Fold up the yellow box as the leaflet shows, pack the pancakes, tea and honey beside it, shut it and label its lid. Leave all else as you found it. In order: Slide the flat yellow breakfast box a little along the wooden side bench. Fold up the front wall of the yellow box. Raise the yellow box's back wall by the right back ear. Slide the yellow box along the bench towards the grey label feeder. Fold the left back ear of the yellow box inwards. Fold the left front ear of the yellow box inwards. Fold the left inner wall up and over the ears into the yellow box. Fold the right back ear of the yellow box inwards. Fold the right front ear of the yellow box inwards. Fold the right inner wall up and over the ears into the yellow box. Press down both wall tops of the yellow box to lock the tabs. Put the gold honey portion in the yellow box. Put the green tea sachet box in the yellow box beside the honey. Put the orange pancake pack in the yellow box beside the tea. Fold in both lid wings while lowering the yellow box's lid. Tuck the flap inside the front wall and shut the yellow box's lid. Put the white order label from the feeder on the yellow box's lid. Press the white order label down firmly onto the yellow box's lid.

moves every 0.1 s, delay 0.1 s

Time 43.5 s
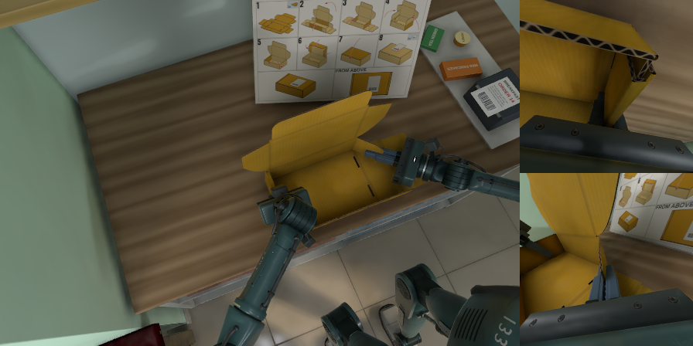C570 R568736351409521537538501592002e689719307 L511739319485589542407502464008e488692228

hold
R500501499501499499512
R503497499
R518487496
R531476494498500500500 L498505499
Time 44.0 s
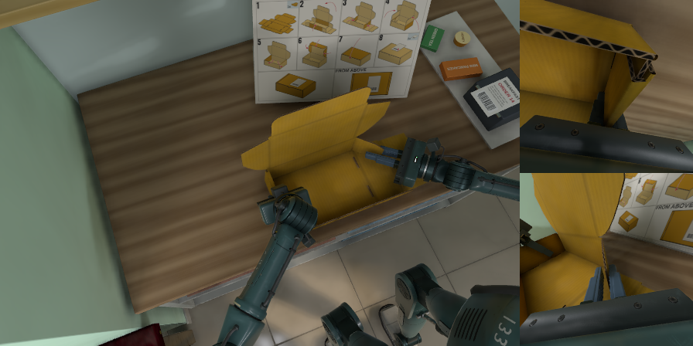C570 R569735350409521537538501593014e689719307 L511739319484589542407501464008e488692228

R531479493483502498497
R522488494465505495495e522461521 L498506498
R515494496456509493500e509467522 L498507498
R510498496454513492500 L498508498
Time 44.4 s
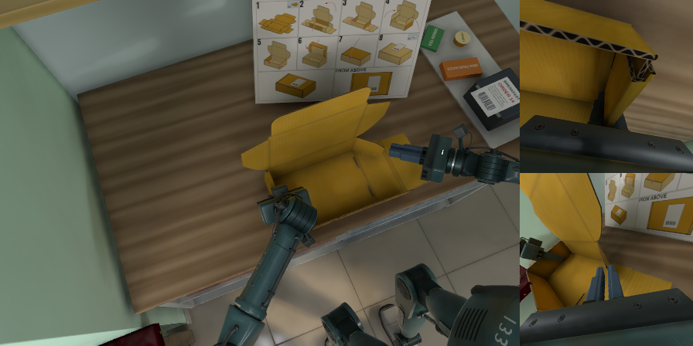C570 R581727348413538532544529585008e702706312 L511739319485589542407501464008e488692228

R509500496454517490500
R509500496455519489492
R509499496457523488500
R508499496459526488500
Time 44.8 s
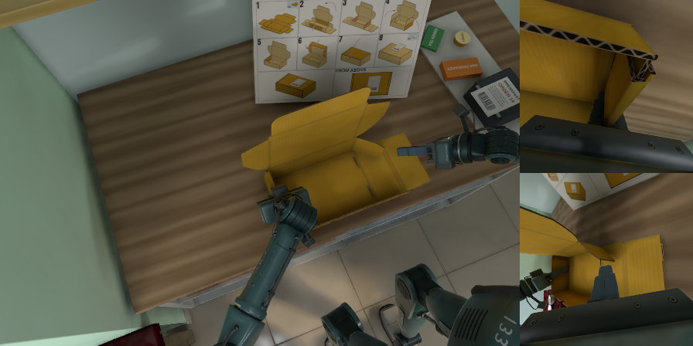C570 R586727346428567518568564536000e699699319 L511739319485589542407501464008e488692228

R506499499461529491500
R504501501462533493500
R502501502464535494500
R500501503465536494500
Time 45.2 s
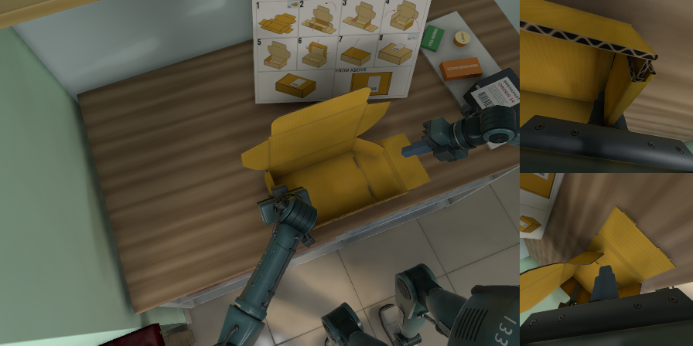C570 R588726345443582503576554465000e691700324 L511739319485589542407501464008e488692228

R500501503466537493500
R500501503467537491500
R500500504469538490500
R500501504470539490500
